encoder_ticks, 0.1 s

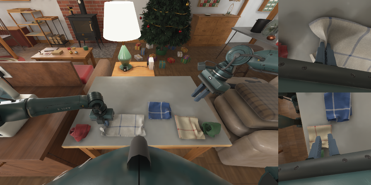R joints 112 65 -117 105 -65 70 -62, 431 -264 970, -3 34 -94, 100 9 0, 18. L joints 68 46 -97 107 -112 72 65, 401 188 773, 1 -1 -100, 1 -100 1, 3. Torso joints 390. Base. Head 0 45. Camera 110 0 1320, 71 0 -71, 0 -100 0
3321,2783,715,3247,1305,2850,1348,18,2821,2574,942,3260,773,2869,2792,3,390,0,0,2048,2048,2561

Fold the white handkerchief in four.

3321,2782,715,3246,1306,2850,1348,18,2817,2575,943,3255,779,2863,2784,0,390,0,0,2048,2048,2561
